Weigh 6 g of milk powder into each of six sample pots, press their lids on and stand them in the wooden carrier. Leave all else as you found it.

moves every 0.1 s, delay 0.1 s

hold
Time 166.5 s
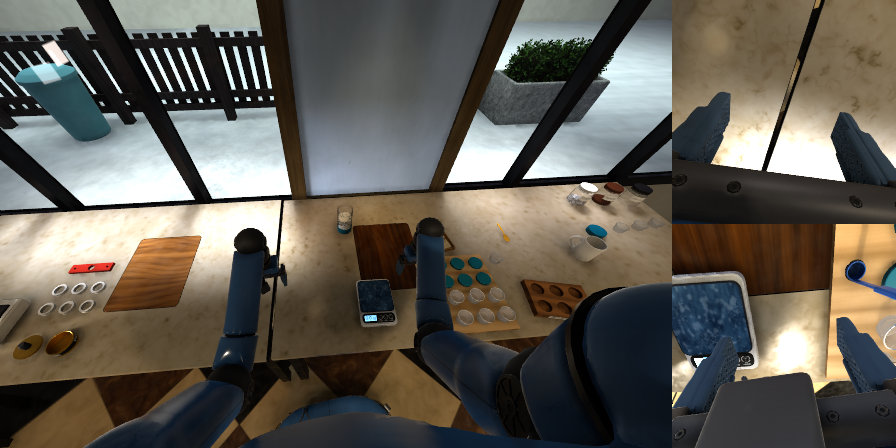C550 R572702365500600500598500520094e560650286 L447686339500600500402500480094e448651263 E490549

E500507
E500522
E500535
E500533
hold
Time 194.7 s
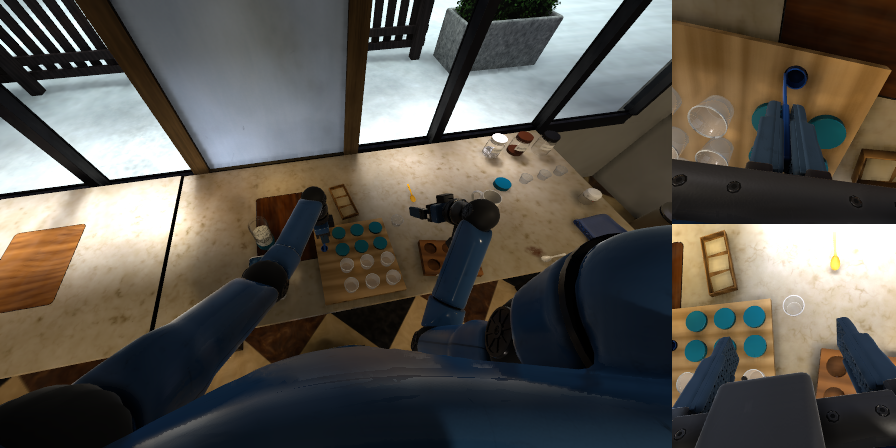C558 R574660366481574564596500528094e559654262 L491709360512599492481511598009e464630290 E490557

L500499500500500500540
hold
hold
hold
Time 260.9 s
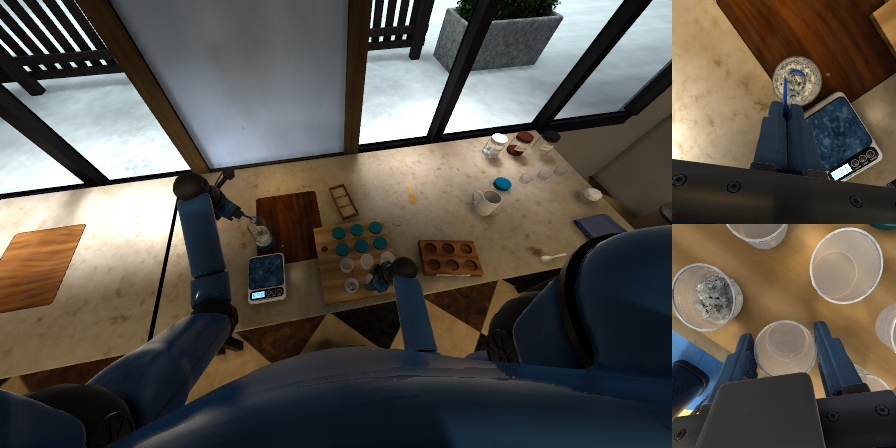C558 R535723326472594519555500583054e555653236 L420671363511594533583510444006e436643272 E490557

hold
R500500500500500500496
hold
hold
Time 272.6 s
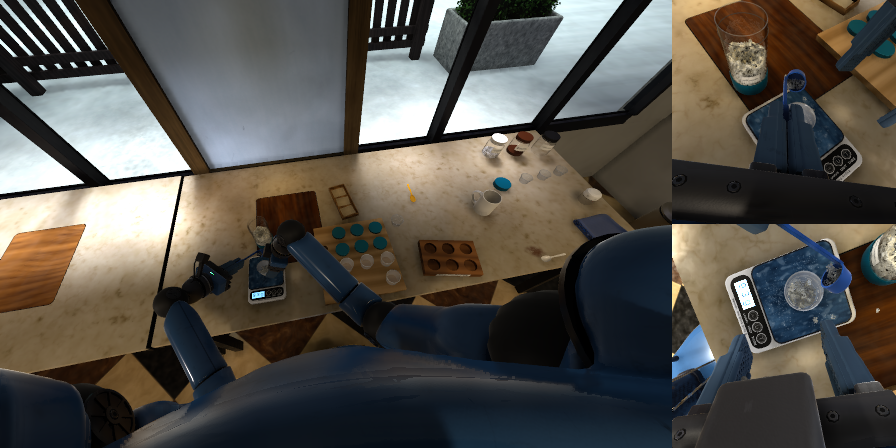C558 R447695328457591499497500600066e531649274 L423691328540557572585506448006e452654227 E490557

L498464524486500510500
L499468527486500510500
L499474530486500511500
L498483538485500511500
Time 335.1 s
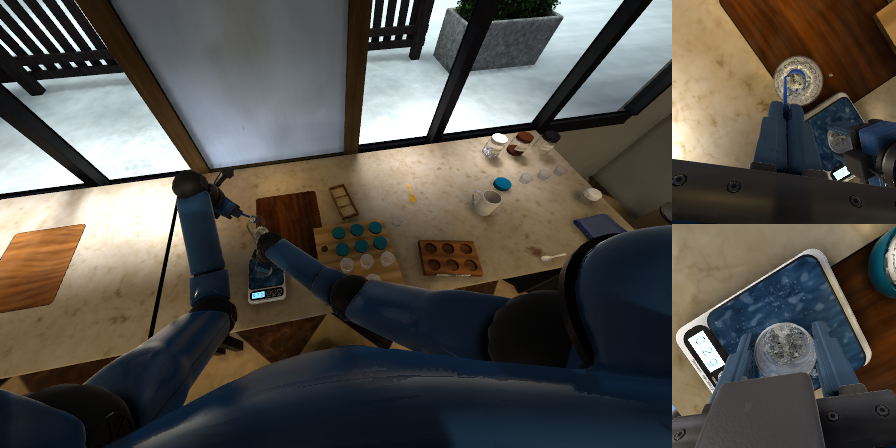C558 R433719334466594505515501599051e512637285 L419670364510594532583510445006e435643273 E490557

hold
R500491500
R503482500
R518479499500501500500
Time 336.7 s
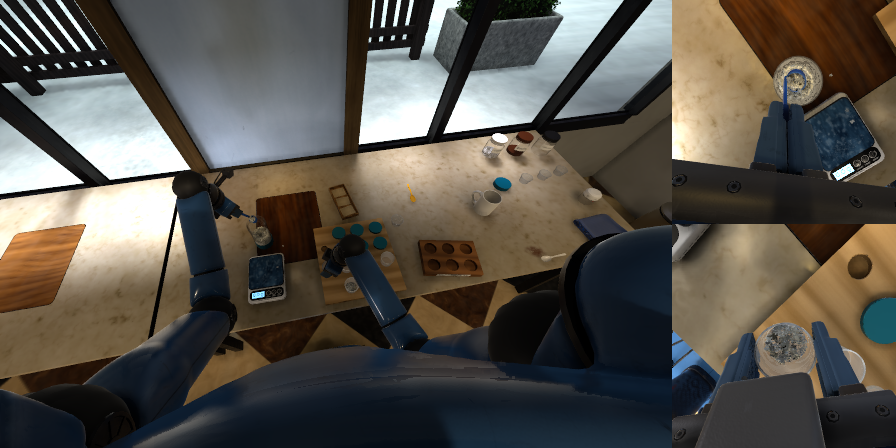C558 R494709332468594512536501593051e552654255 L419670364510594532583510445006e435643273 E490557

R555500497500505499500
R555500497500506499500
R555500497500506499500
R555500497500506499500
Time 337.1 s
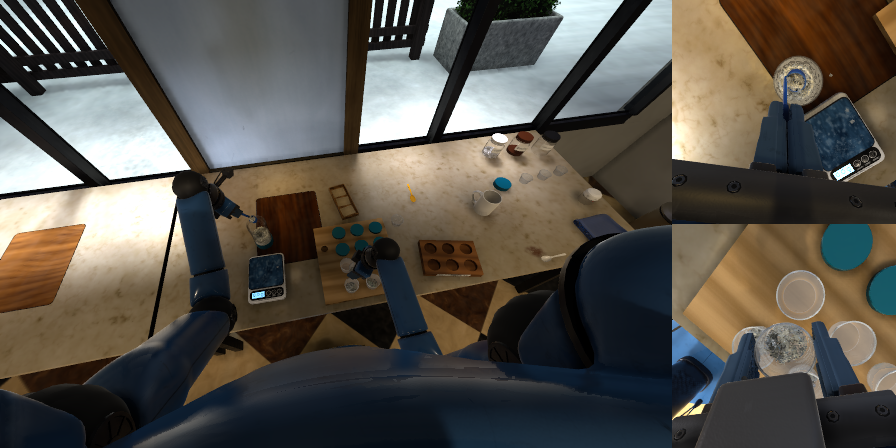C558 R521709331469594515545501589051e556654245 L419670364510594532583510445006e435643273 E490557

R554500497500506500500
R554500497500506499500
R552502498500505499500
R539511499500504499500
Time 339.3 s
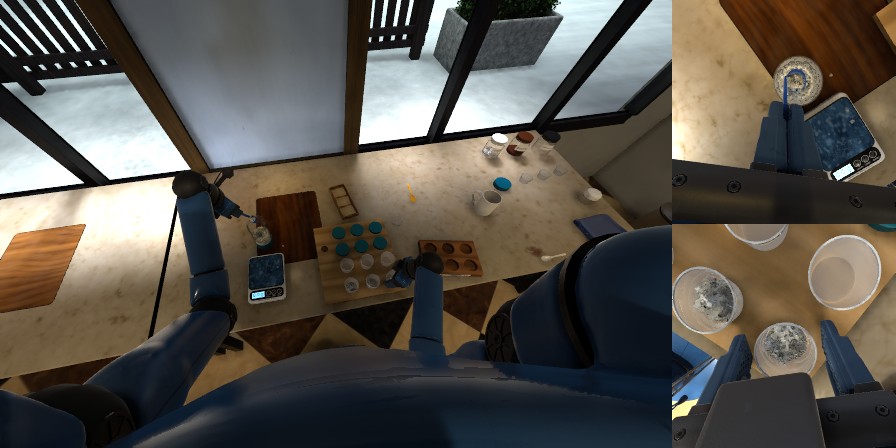C558 R554723330472594519555500583066e552654242 L419670364510594532583510445006e435643273 E490557

R499481500
R498470502
R489471507
R475482516
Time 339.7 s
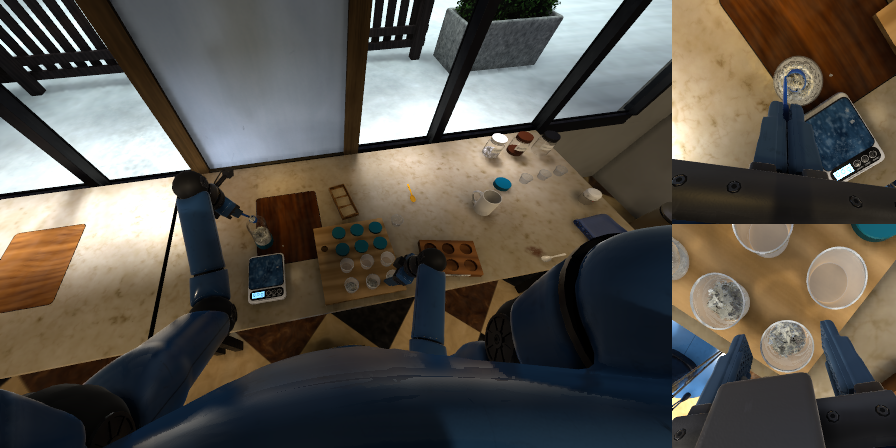C558 R554714330472594519555500583066e552654241 L419670364510594532583510445006e435643273 E490557

R466491522
R465494523
R471496519
R481497513
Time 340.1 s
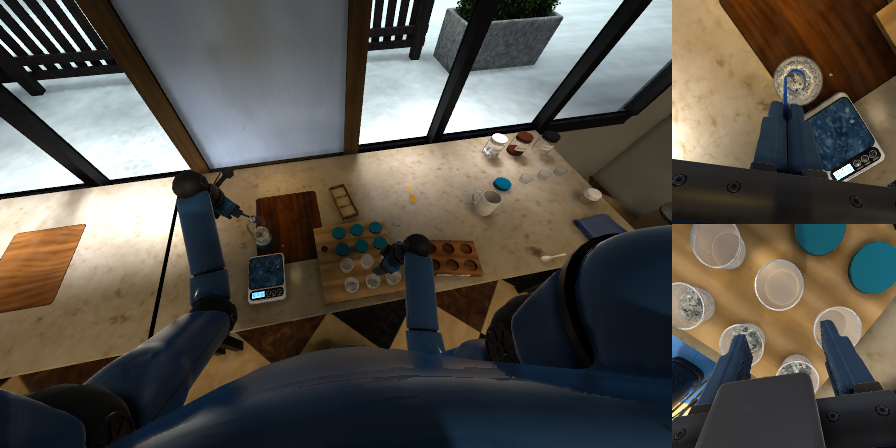C558 R541709338472594519555500583066e554654247 L419670364510594532583510445006e435643273 E490557

R490498506 L500499499
R496499502
hold
hold
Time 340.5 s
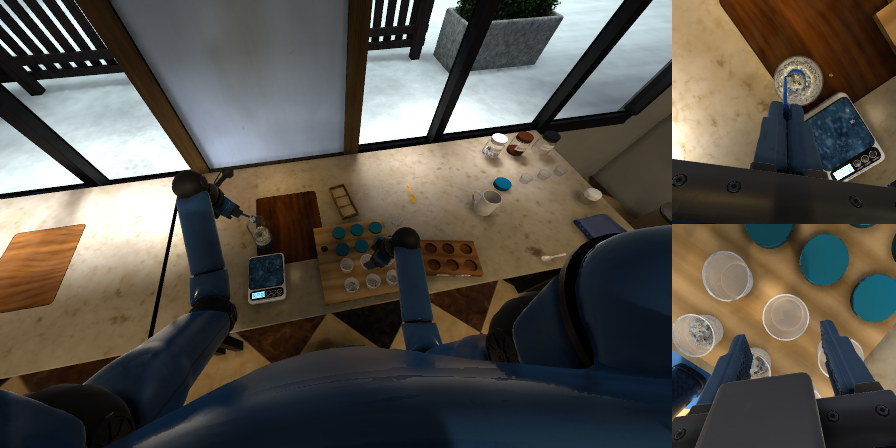C558 R535708342472594518555500583066e555654251 L419670364510594532583510445006e435643273 E490557

hold
R498507502
R496516504
R493523505
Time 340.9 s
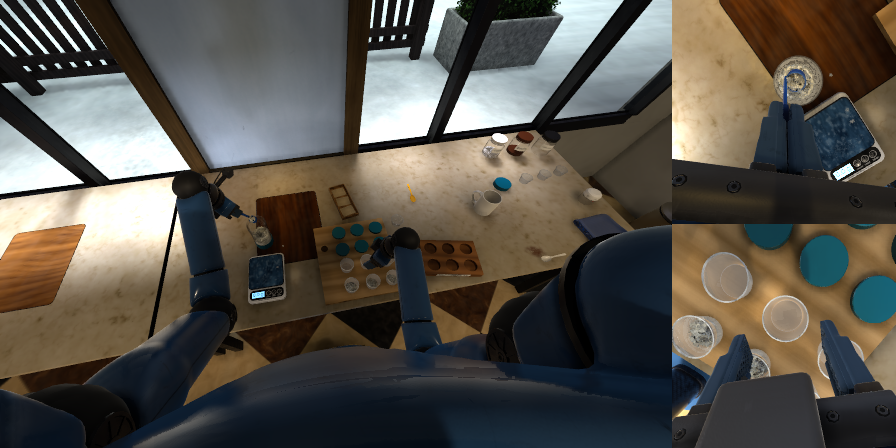C558 R535708342472594519555500583066e554654251 L419670364510594532583510445006e435643273 E490557

R491527506
R492524506
R495518505
R498509502
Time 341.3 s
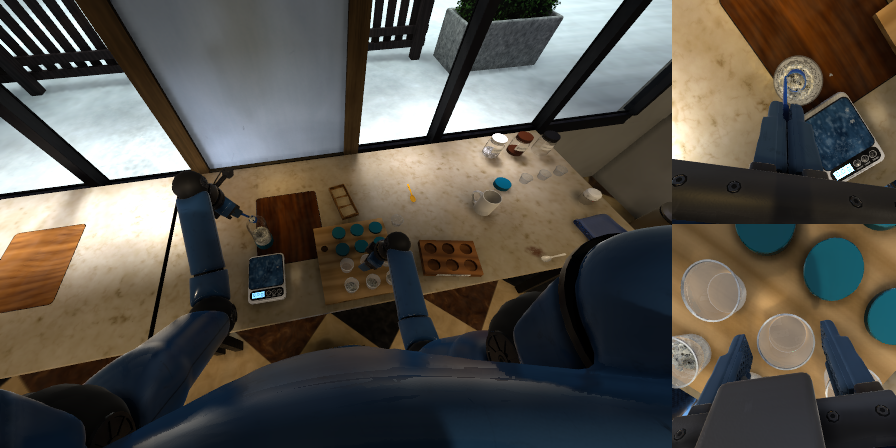C558 R531720345472594518555500583066e554654255 L419670364510594532583510445006e435643273 E490557

hold
hold
R500500499500500500496
hold
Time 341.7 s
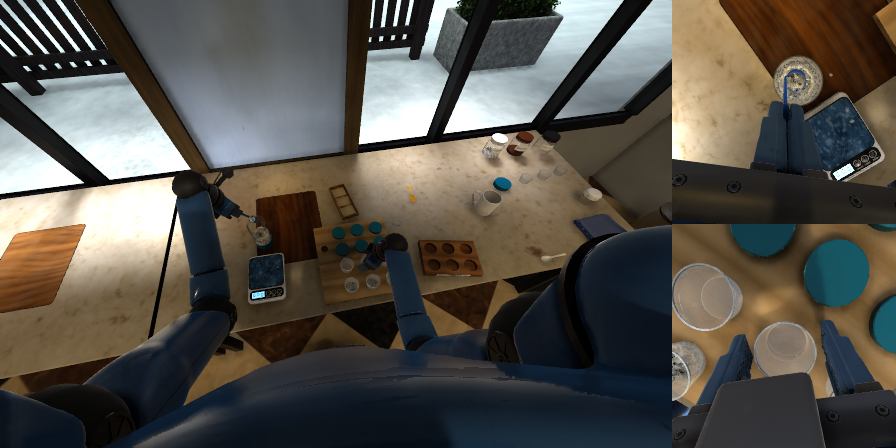C558 R530723345472594519555500583066e554654256 L419670364510594532583510445006e435643273 E490557

R500500500
hold
R500499500500500500496
hold
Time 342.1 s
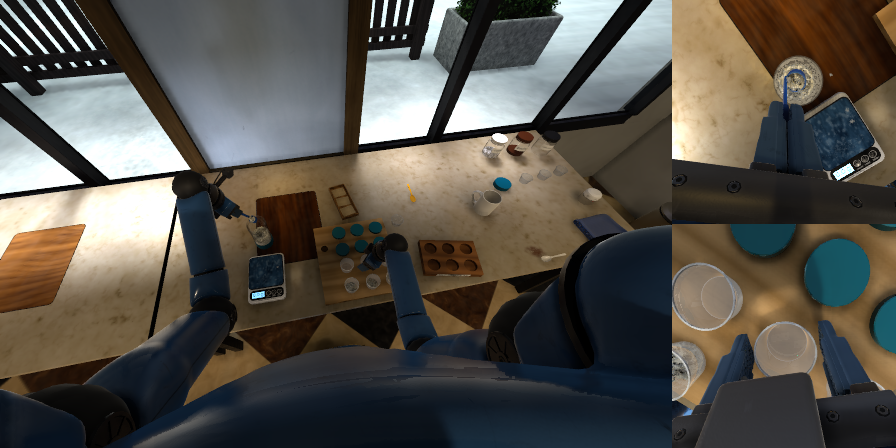C558 R530723345472594519555500583062e554654256 L419670364510594532583510445006e435643273 E490557

R500500500500500500496
R500500500
R500500500500500500496
hold
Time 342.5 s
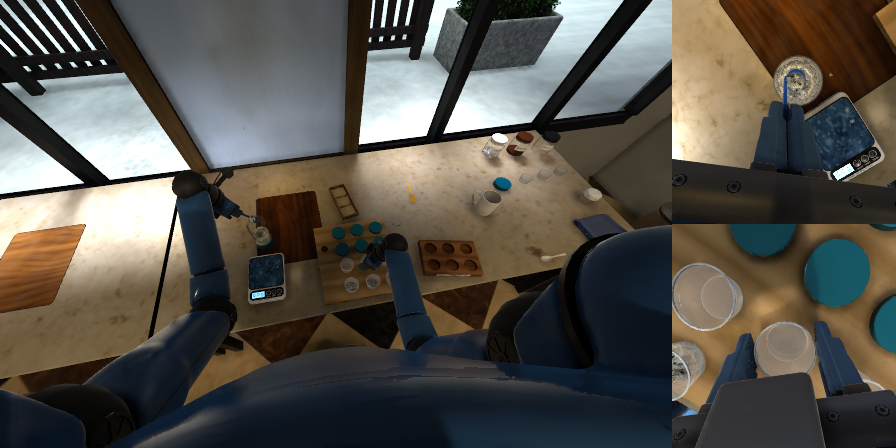C558 R530723345472594519555500583055e554654256 L419670364510594532583510445006e435643273 E490557

R500499500500500500496
hold
R500500500
hold
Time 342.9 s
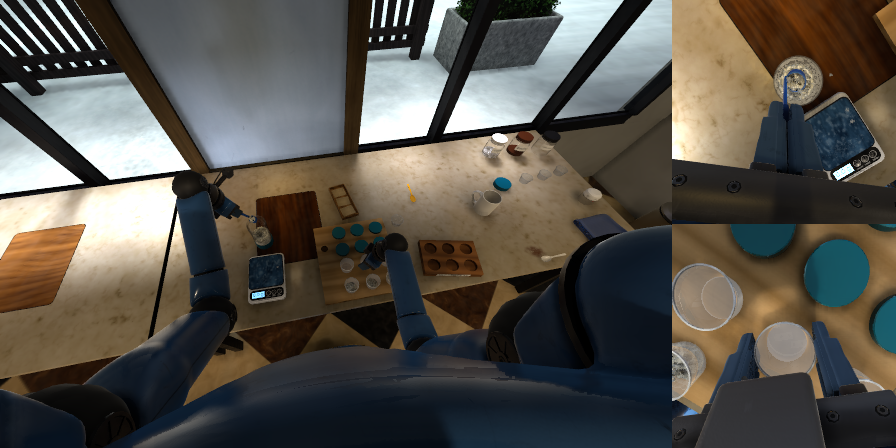C558 R530723345472594518555500583051e554654256 L419670364510594532583510445006e435643273 E490557

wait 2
R500491500 L502505502496500503500
R499481500 L505512505491500506500
R495470499500499500500 L508517508488500509500
R487465499500498500500 L509520509487500511500
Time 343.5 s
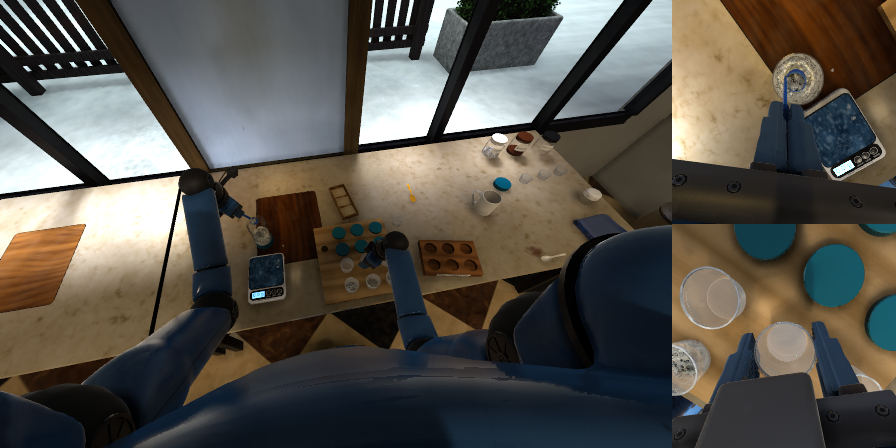C558 R530719346472594519555500583051e554654255 L420673365506596526582510444006e436641277 E490557

R469476497500496500500 L509521509487500511500
R453492496500494501500 L509523508487500511500
R447500495500493501500 L509530506490500509500
R446501495500493500500 L508535503494500506500
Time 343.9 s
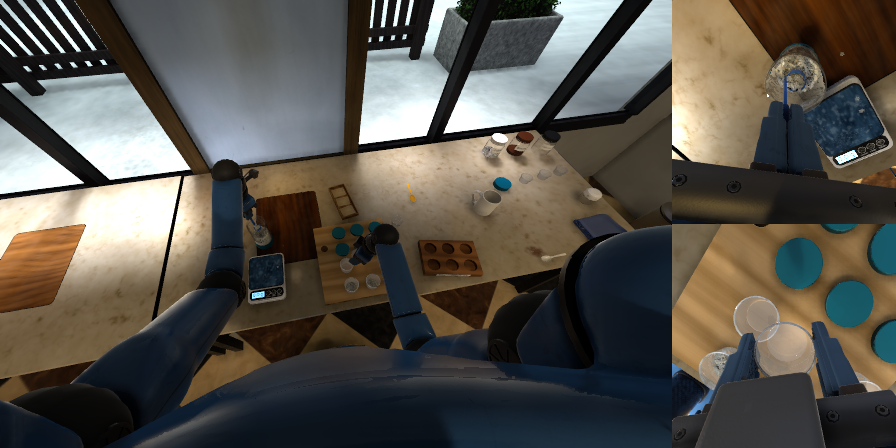C558 R520709344471594518552500586051e553654256 L423681368492599508581511442006e440634287 E490557

R445501496500493500500 L506532501
R445501495500493501500 L503525500499500501500
R446500495500493501500 L500521500500500499500
R446500495500493501500 L497517500
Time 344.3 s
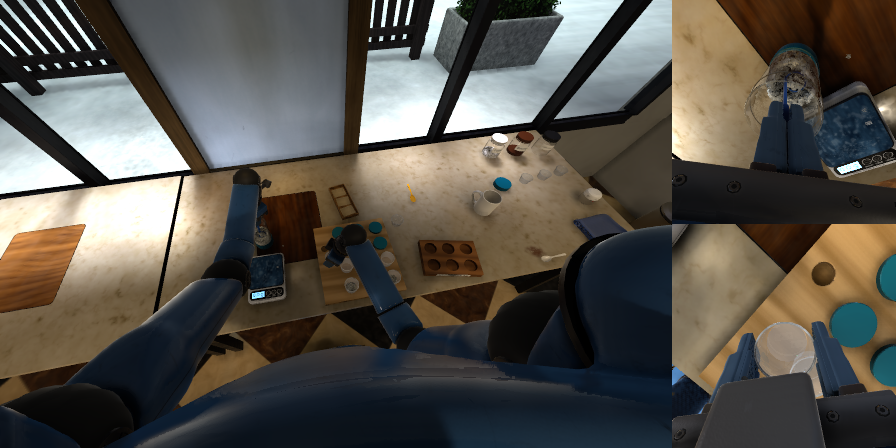C558 R494709341469594514541500591051e549654262 L426697370484599499580512441006e443631291 E490557

R445501495500493501500 L495507500500500503500
R445501495500493501500 L494497500500500509500
R446500495500493500500 L495488500500500510500
R446500495500493500500 L496482499501500507500
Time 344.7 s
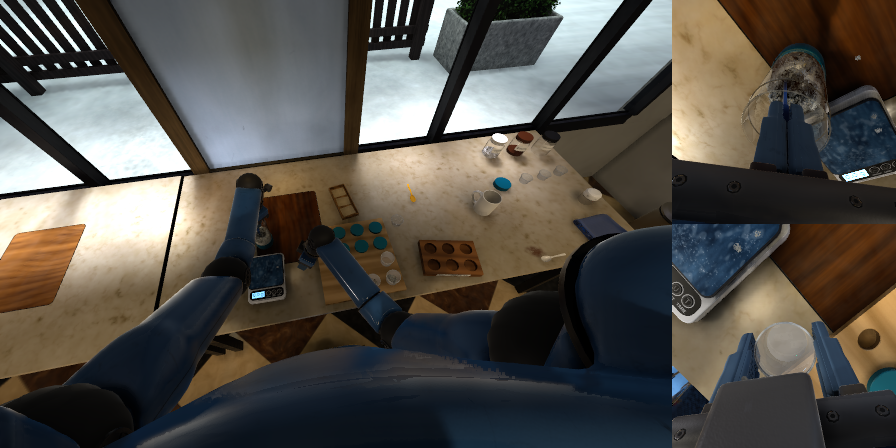C558 R470710339468594511531500595051e540651270 L425700370480598499579516441006e443630292 E490557

R447500495500493501500 L498478499501500501500
R447500495500493501500 L498478498502500495500
R450503496500493500500 L498480497504500489500
R456507496500494500500 L499484496506501485500
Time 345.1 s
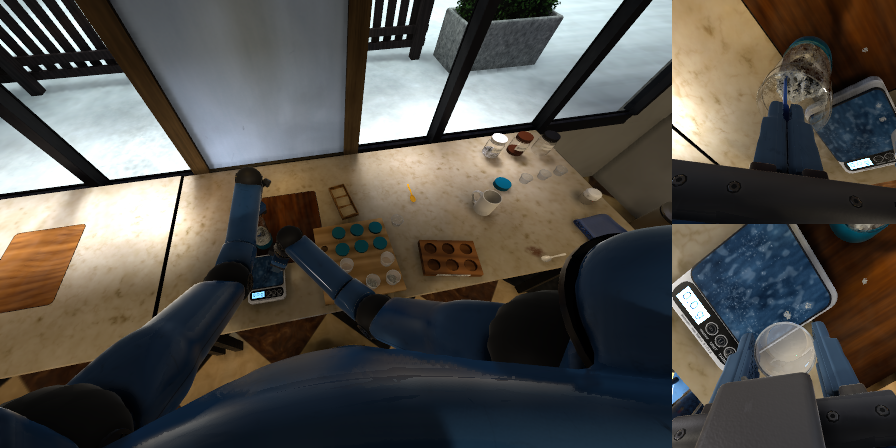C558 R446710336467594507521500598051e525645278 L423691370477597501579519441006e443633289 E490557

R472515497500496500500 L497489494509501485500
R488521499 L495492491512500488500
R498518500 L495494490514500489500
R501510500500500501500 L494494491515500489500
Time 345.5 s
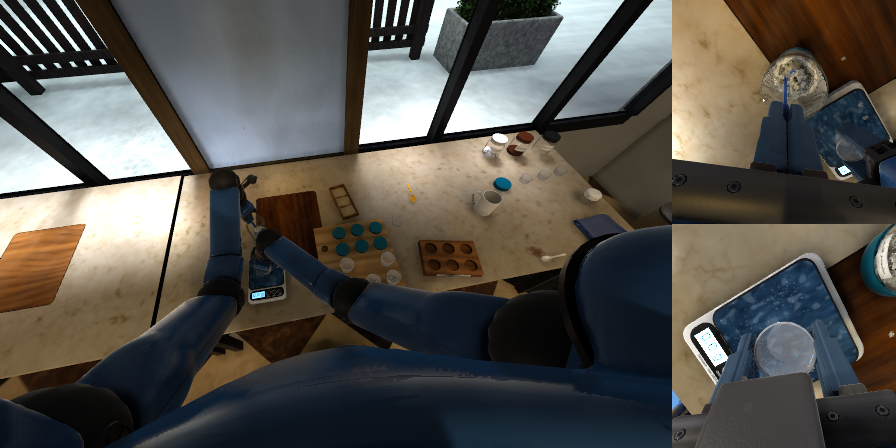C558 R433716335467594505515500599051e513637284 L422686367498599515581510443006e439639280 E490557

L494495491514500489500
R501501500 L494496491514500489500
L494497493512500491500
L495498495509500493500
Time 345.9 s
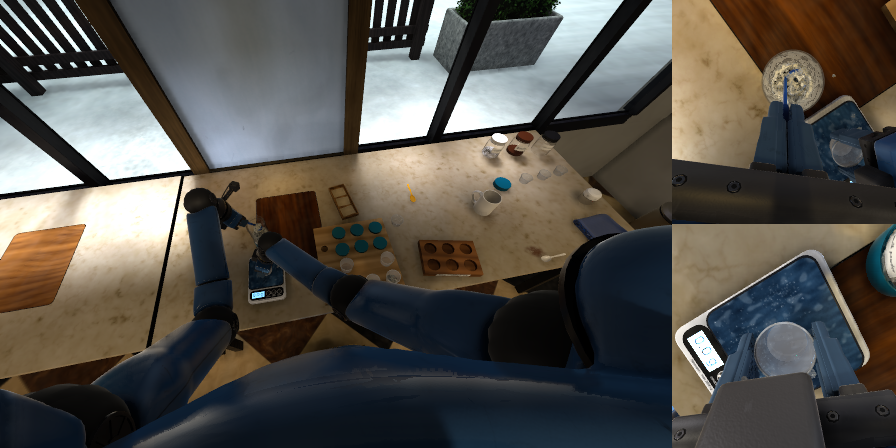C558 R433719335466594505515500599051e512637285 L419684363514592536583510445006e436646267 E490557

L498499497505500496500
hold
hold
L500500500500500500500
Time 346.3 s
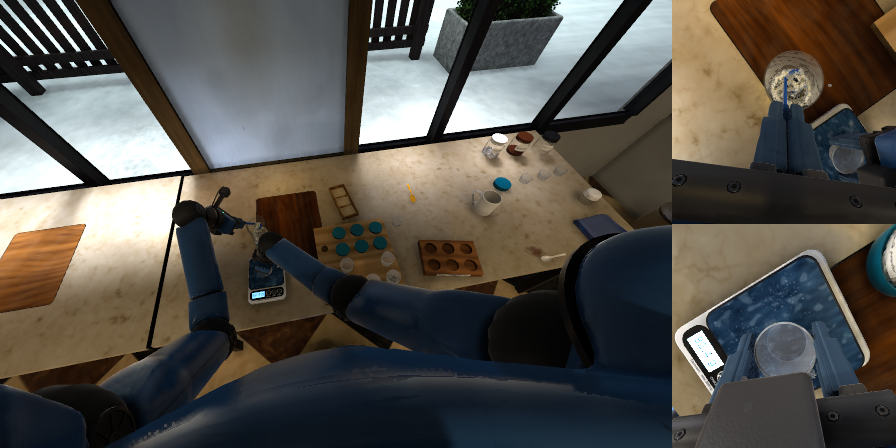C558 R433719335466594505515500599051e512637285 L418683361520587545583509446006e436648263 E490557

hold
hold
R500500500500500500515
hold
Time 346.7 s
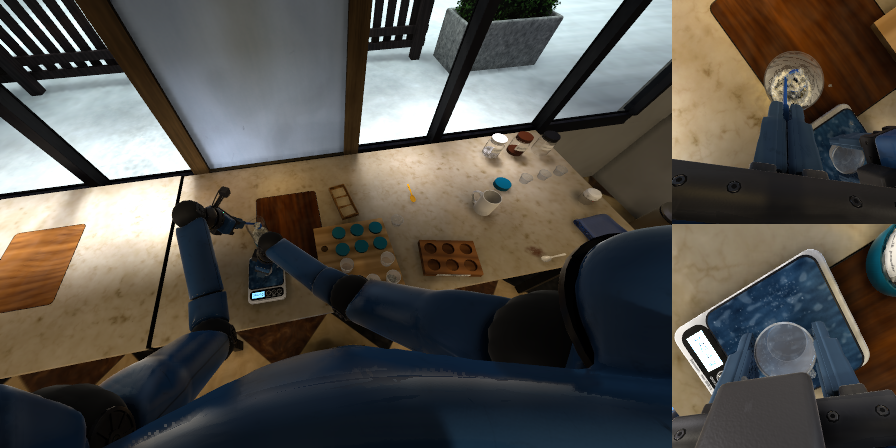C558 R433719335466594505515500599051e512637285 L418683361520587545583509446006e436648263 E490557

hold
hold
hold
hold
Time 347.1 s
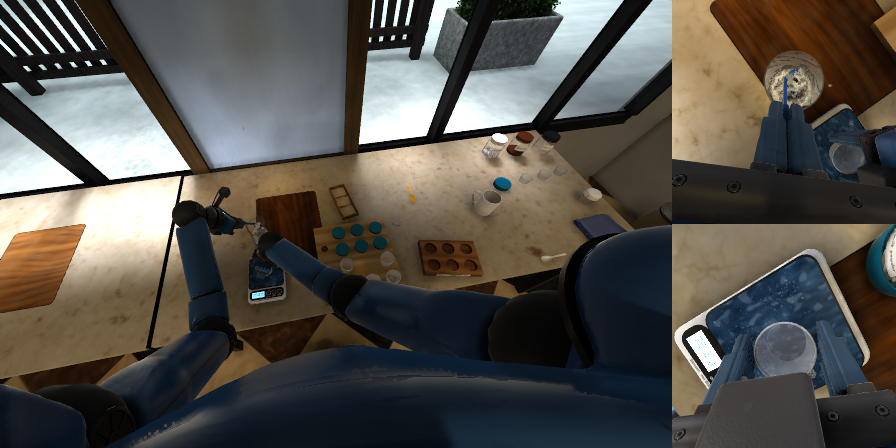C558 R433719335466594505515500599066e512637285 L418683361520587545583509446006e436648262 E490557

R501498499
R503492499
R506484499
R512471497500499501500
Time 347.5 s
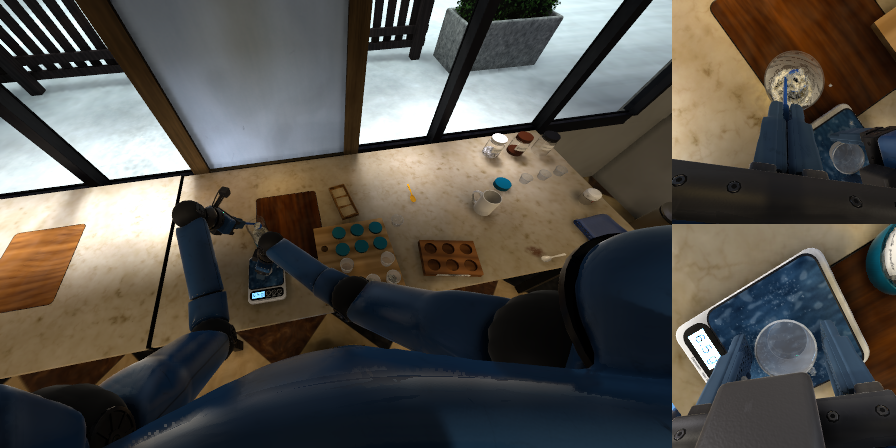C558 R434718334466594505515500599066e513638284 L418683361520587545583509446006e436648262 E490557

R518462493500497502500
R523460487500492504500
R525463483500488505500
R520473486500490505500
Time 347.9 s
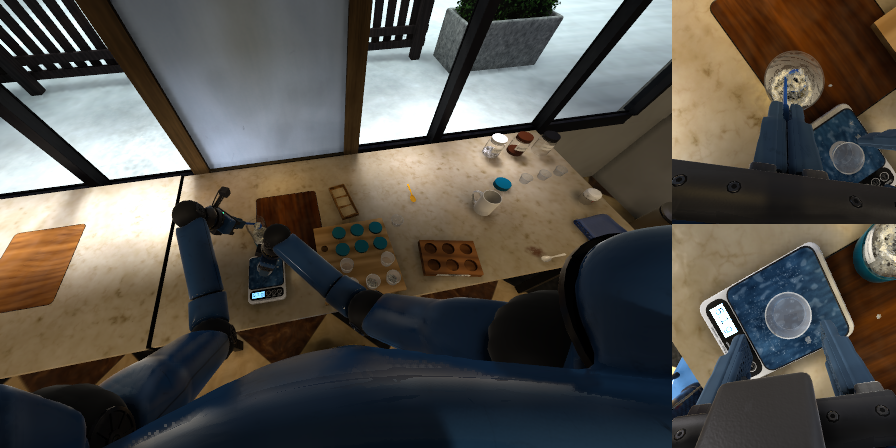C558 R441703332463593503509500600066e524645278 L418683361520587545583509446006e436648262 E490557

R512483491500493504500
R505492495
hold
hold
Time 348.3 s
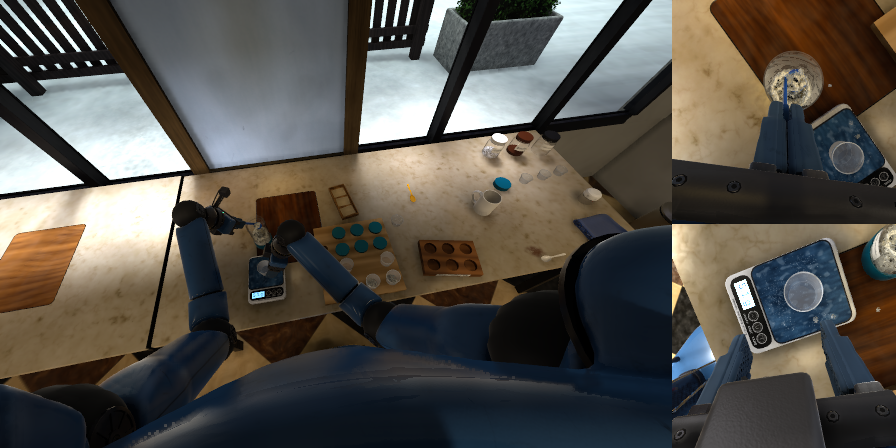C558 R447695327457590499498500600066e531649274 L418683361520587545583509446006e436648263 E490557

R500500500
L501498500
L502492501498500501500
L502484503496500503500
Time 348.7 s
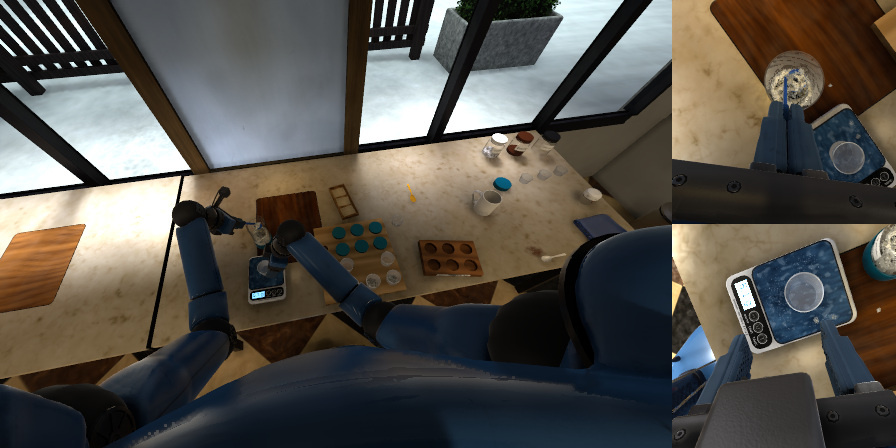C558 R447695327458591499498500600066e531649274 L418683361520587545583509446006e436648263 E490557

L503474505493500506500
L505469503490500508500
L508476490491500507500
L510488475493500505500
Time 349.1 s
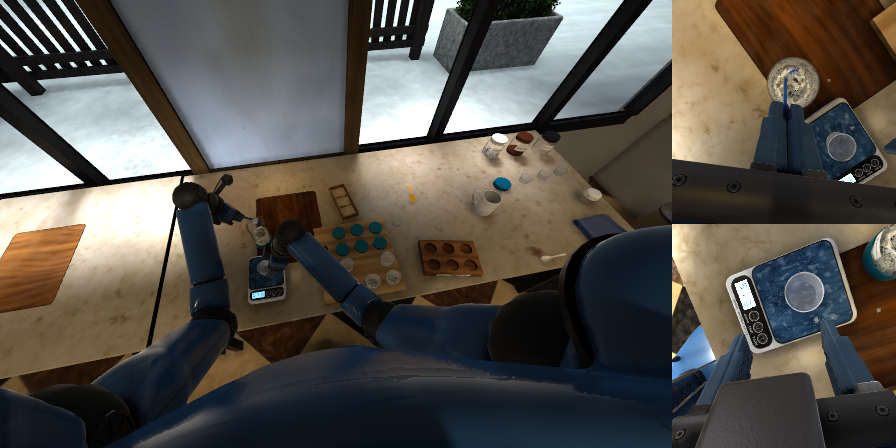C558 R447695327458591499498500600066e531648274 L420673363512593535583510445006e436644270 E490557

L510498465495500503500
L510504463497500502500
L509515465
L508524468500500499500
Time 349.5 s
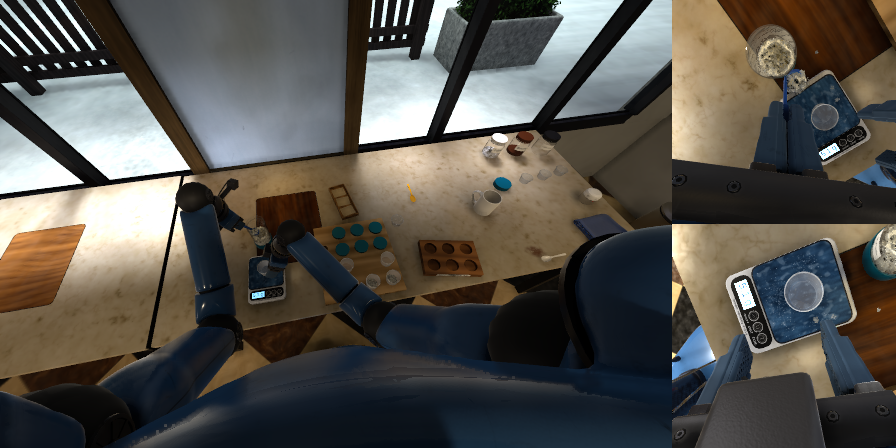C558 R447695327458591499498501600066e531649274 L424671350507596528582510444006e440648263 E490557

L507529470502500498500
L506530472503500498500
L506529474503500498500
L505527476503500497500
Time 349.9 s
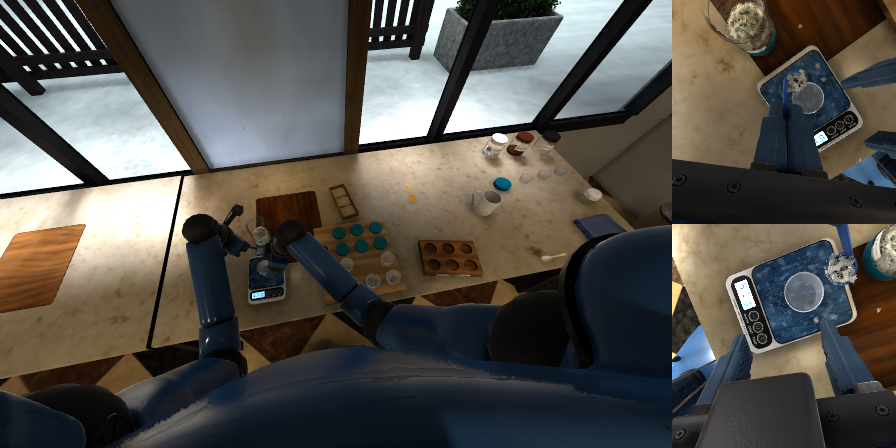C558 R447695327458591499498501600066e531648274 L428683336509595530582510444006e444653246 E490557

L501520482507500494500
L497512489512500491500
L495509493514500490500
L495508494514500489500
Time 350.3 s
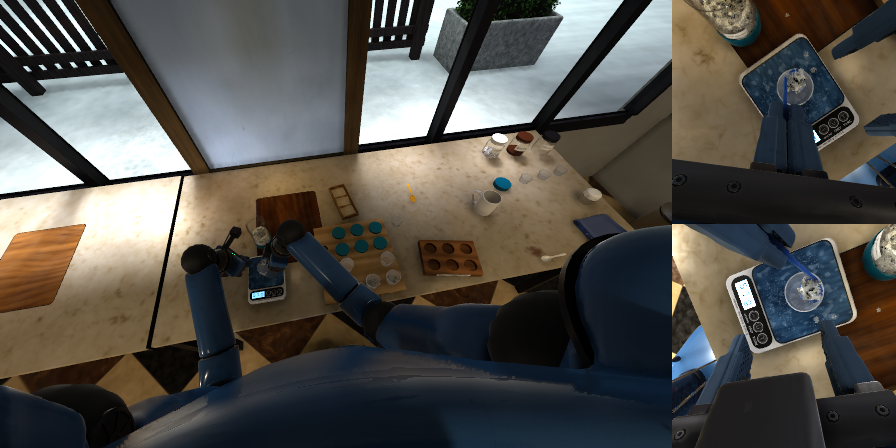C558 R447695327458591499498500600066e531648274 L428692328517590540583509445006e448654232 E490557

L495509494514500489500
L495509494514500489500
L496510494514500489500
L497510495514500490500
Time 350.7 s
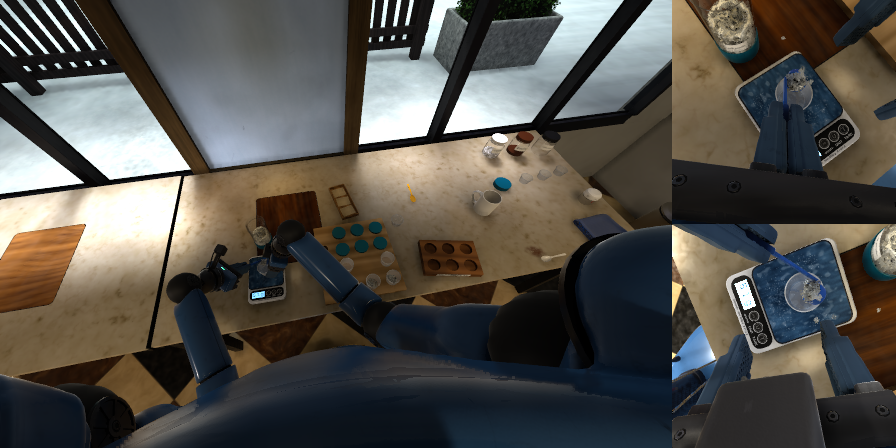C558 R447695327458591499498501600066e531649274 L426696326531575559584507447006e453654225 E490557

L497511495514500490500
L496511495514500489500
L497511496514500489500
L497511497514500489500
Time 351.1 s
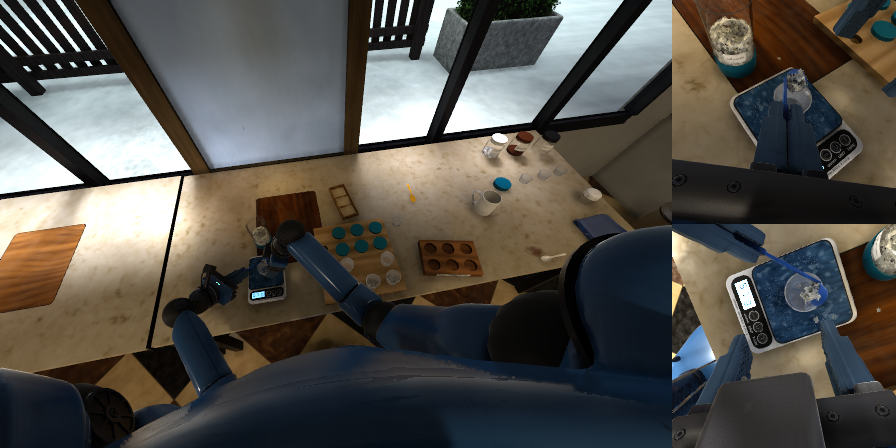C558 R447695327458591499498500600066e531649274 L425701323541554573585505448006e455654224 E490557

L498511497514500489500
L499511497514500489500
L498509498514500489500
L498508498514500490500
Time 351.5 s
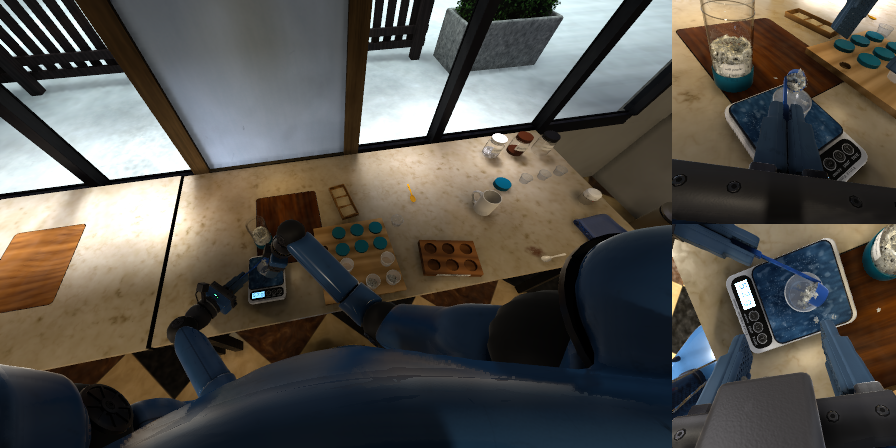C558 R447695327458591499498500600066e531649274 L424706322548529583586502449006e452654228 E490557

L499508498514500490500
L500508499513500489500
L500506499511500491500
L501505500509500493500
